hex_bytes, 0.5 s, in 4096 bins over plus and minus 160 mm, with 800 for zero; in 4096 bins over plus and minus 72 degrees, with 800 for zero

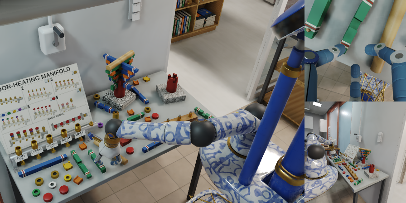R -93 1164 977, -13 97 21, 80 -2 60, 38, tips 0 -28 147, 23 13 146, -23 14 147. Base. Camera 1964, 6 64 76, 100 -9 0

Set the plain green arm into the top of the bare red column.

7F37CA89D7F9809817BA5800800800800800800800800800800800800
